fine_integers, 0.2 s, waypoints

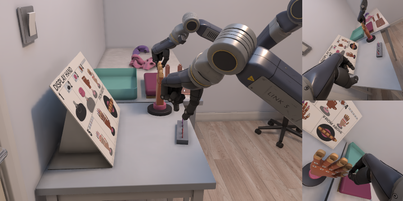R 615 -210 178, 10 -18 -98, 98 21 6, 0, tips 15 39 124, 17 50 125, 6 45 63, -10 43 56, -22 42 51. L 397 302 222, 15 -13 -98, -74 64 -20, 11, tips 15 -28 124, 15 -66 126, 6 -44 74, -10 -40 66, -21 -39 59. Base. Camera 273 883 494, 30 -87 -38, -94 -33 0
61517,-20972,17827,18559,22916,-1103,0,1512,3930,12416,1689,4962,12495,630,4471,6284,-1008,4306,5561,-2192,4162,5097,39720,30161,22221,-12639,27675,-2802,1119,1508,-2833,12393,1529,-6551,12556,618,-4353,7410,-979,-4008,6599,-2146,-3897,5932,0,0,0

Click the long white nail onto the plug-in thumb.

61462,-21042,17217,18581,22942,-1127,0,1901,5450,11840,1787,4315,12197,631,4422,6309,-1041,4252,5573,-2135,4097,5105,39777,30134,22196,-12642,27677,-2816,1109,1517,-2821,12396,1571,-6542,12553,574,-4348,7343,-981,-4012,6599,-2125,-3893,5939,3,12,-4
